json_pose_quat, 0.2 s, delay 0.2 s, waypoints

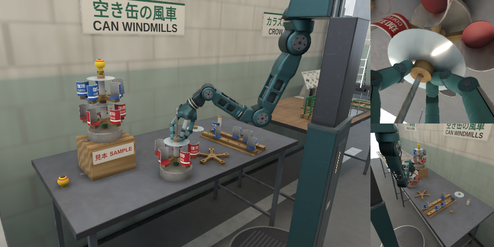R 393 353 185, -3 39 -92, -97 -22 -7, 17, tips 0 -40 155, 4 3 150, -5 3 151. Base. Camera -387 1195 643, 63 -71 -32, -74 -67 2
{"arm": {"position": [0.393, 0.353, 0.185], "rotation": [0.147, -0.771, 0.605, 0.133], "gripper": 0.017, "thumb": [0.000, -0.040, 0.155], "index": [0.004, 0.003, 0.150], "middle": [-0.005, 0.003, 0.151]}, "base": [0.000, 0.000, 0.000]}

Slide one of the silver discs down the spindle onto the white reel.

{"arm": {"position": [0.393, 0.353, 0.183], "rotation": [0.139, -0.771, 0.605, 0.139], "gripper": 0.028, "thumb": [0.000, -0.050, 0.155], "index": [0.007, 0.005, 0.152], "middle": [-0.008, 0.005, 0.153]}}
